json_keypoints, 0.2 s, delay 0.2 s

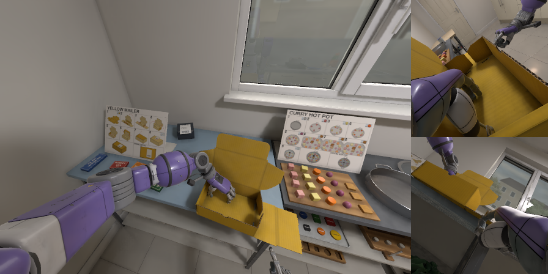R 307 -197 715, 81 16 -57, 56 11 82, 0, tips 33 78 94, 29 110 121, 5 40 64, -10 38 59. L 479 35 797, 1 -2 -100, 10 100 -2, 64, tips 18 -6 124, 21 -85 126, 4 -85 125, -12 -86 122. Base. Camera 137 21 1396, 78 19 -60, 24 -97 0
{"right": {"points": [210.8, -215.6, 783.8, 301.9, -197.9, 707.1, 313.1, -195.6, 723.5], "thumb": [33.1, 78.3, 94.4], "index": [28.5, 110.4, 121.2], "middle": [5.4, 40.4, 63.7], "ring": [-10.1, 37.5, 58.9]}, "left": {"points": [477.8, 37.1, 916.9, 482.9, 76.7, 796.1, 474.9, -7.1, 797.7], "thumb": [17.6, -5.8, 123.6], "index": [21.4, -84.9, 125.9], "middle": [4.1, -85.1, 125.4], "ring": [-12.3, -86.2, 121.8]}, "base": [0.0, 0.0, 0.000]}

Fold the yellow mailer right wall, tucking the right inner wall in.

{"right": {"points": [240.5, -219.0, 790.5, 331.4, -201.3, 713.6, 342.6, -199.0, 730.0], "thumb": [32.9, 78.5, 95.1], "index": [28.9, 111.0, 121.2], "middle": [5.4, 39.9, 64.0], "ring": [-9.9, 38.0, 58.7]}, "left": {"points": [476.2, 39.7, 903.6, 480.9, 77.6, 782.8, 473.1, -2.8, 784.3], "thumb": [15.4, -9.1, 124.0], "index": [21.3, -84.2, 125.6], "middle": [4.0, -84.8, 125.8], "ring": [-12.3, -86.3, 121.8]}}
